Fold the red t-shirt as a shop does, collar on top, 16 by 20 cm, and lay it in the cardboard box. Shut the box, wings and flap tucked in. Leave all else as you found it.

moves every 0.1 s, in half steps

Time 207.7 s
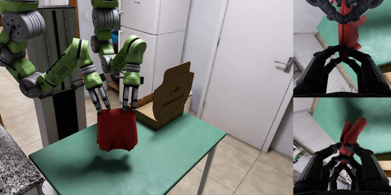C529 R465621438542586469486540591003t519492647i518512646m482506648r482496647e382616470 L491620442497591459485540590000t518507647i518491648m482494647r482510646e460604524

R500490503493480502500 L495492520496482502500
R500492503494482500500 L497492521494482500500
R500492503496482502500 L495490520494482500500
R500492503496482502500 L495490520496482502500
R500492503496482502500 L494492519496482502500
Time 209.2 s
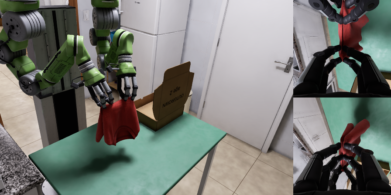C529 R468615439549584479447548570003t519493647i518512646m482506648r482496647e382613470 L488615455515586451447549570000t518507647i518491648m482494647r482510646e451609540

R503496503497488500500 L495496514496488502500
R502496504497490500500 L495496514497488500500
R502496504497490500500 L495496512497488500500
R503496503496488502500 L495496512499490501500
R503496503497490500500 L495498512499492501500
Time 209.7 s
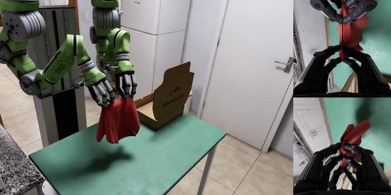C529 R469615440551584483439550561003t519493647i518511646m482506648r482496647e383612470 L487615458520585451439550561000t518507647i518491648m482494647r482510646e449609544

R503496503497492500500 L496496510497492500500e496508507
Le497508503
L499498504
hold
L499500501
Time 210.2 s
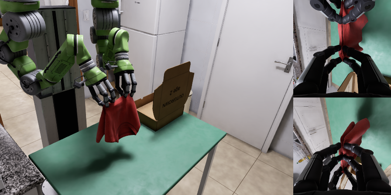C529 R470614440551584483436550559003t519493647i518511646m482506648r482496647e383612470 L487614460521584450437551559000t518507647i518491648m482494647r482510646e449610545

hold
hold
hold
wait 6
B499502500
B497508500
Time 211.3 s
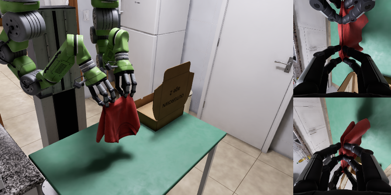C529 R470614440551584484437550559003t519493647i518511646m482506648r482496647e384612470 L487614460521584451437551559000t518507647i518491648m482494647r482510646e449610545

B495517500
B492525500
B489533500
B487541500
B485548500
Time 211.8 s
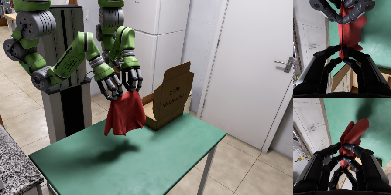C529 R477614456551584484437550559003t519493647i518511646m482506648r482496647e390612484 L494614476521584450437551559000t518507647i518491648m482494647r482510646e455610559

B483554500
B482558500
B481561500
B480562500
B480564500
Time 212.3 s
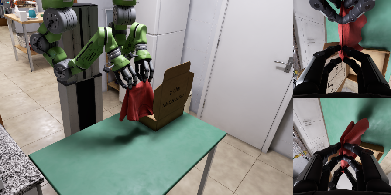C529 R491614486551584483437550559003t519493647i518511646m482506648r482496647e404612513 L509614506521584450437551559000t518507647i518491648m482494647r482510646e469610588

B480564500
B480562500
B481559500
B483555500
B484550500
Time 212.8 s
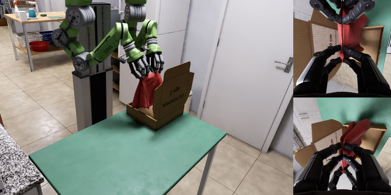C529 R506614518551584483437550559003t519493647i518511646m482506648r482496647e418612544 L523614537521584450437551559000t518507647i518491648m482494647r482510646e483610619

B486544500
B488538500
B491530500
B493521500
B496512500
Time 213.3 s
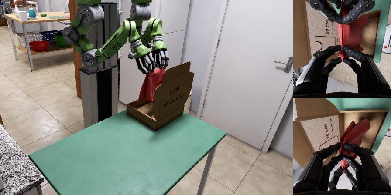C529 R513614534551584483436550559003t519493647i518511646m482506648r482496647e426612562 L530614553521584450437551559000t518507647i518491648m482494647r482510646e491610637

hold
hold
hold
hold
hold
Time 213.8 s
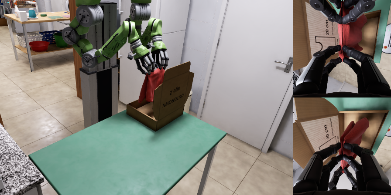C529 R512614532551584484437550559003t519493647i518511646m482506648r482496647e426612563 L530614552521584451437551559000t518507647i518491648m482494647r482510646e492610638

hold
hold
hold
hold
hold
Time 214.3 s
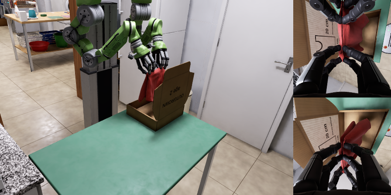C529 R513614533551584483437550559003t519493647i518511646m482506648r482496647e427612563 L530614553521584450437551559000t518507647i518491648m482494647r482510646e492610638

hold
hold
hold
R503502500 L503502500
R507506495499500499500 L507506495499500499500
